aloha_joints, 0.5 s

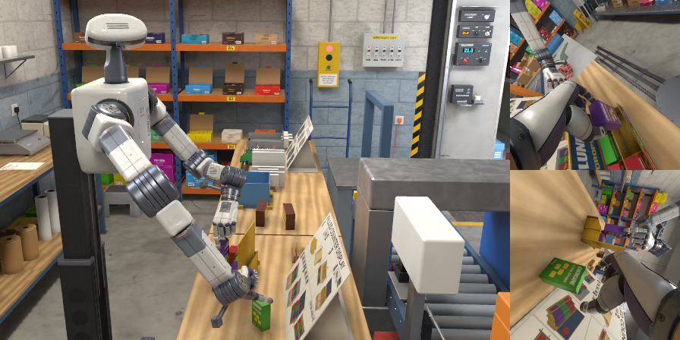R joints 65 55 -125 69 18 53 -33, 507 -295 113, 71 46 -53, -54 84 0, 51, tips 15 1 124, 15 92 126, 6 43 74, -10 40 66, -21 39 60. L joints 34 18 -63 100 61 -70 -43, 381 -65 166, 4 0 -100, 24 97 1, 33, tips 15 -14 124, 15 -79 125, 6 -45 62, -10 -42 56, -22 -42 51. Torso joints 913. Base. Camera 500 -1611 890, -1 96 -29, 100 1 1
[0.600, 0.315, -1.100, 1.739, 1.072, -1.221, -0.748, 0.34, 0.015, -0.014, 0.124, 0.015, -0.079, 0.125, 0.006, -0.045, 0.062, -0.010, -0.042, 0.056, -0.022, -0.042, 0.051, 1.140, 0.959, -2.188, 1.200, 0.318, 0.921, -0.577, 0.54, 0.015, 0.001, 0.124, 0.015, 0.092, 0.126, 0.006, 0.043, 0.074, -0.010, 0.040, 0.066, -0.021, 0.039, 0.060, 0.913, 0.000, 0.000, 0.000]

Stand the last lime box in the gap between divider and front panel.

[0.554, 0.306, -1.126, 1.645, 1.058, -1.136, -0.842, 0.18, 0.015, -0.023, 0.123, 0.016, -0.071, 0.124, 0.006, -0.045, 0.062, -0.010, -0.041, 0.057, -0.021, -0.041, 0.051, 1.055, 0.899, -2.156, 1.088, 0.344, 0.963, -0.606, 0.42, 0.015, 0.011, 0.124, 0.015, 0.085, 0.125, 0.006, 0.043, 0.074, -0.010, 0.041, 0.065, -0.021, 0.039, 0.060, 0.913, 0.000, 0.000, 0.000]
